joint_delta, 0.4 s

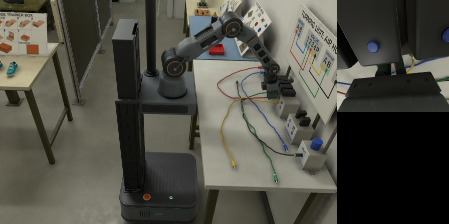R joints -7 47 92 -4 27 10, 604 64 909, 25 0 -97, 1 -100 0, 14. Torso joints 568. Base. Camera 38 -1249 1843, 0 77 -63, 100 2 3

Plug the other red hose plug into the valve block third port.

R502505489497490502486
